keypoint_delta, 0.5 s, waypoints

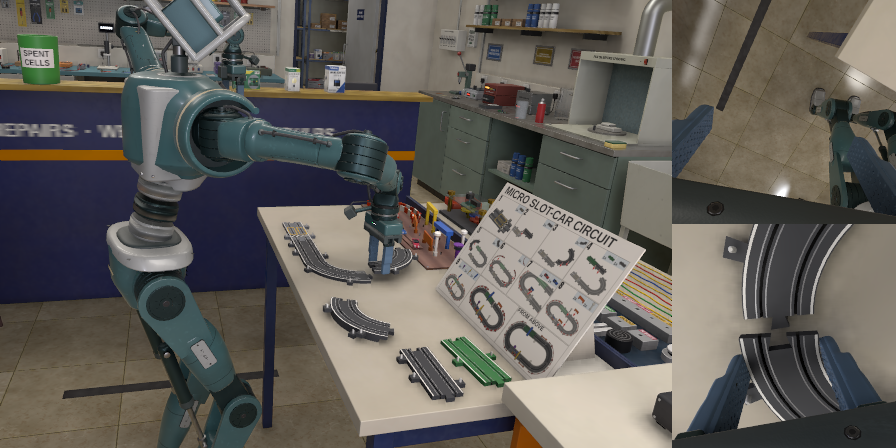R 140 550 1320, -1 100 0, -39 0 92, 57. L -318 262 1908, 0 100 0, 50 0 -86, 110. Base. Camera 581, 2 33 95, 100 -6 0

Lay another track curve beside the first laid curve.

R499511500499499510504500490 L500500500 B500500500
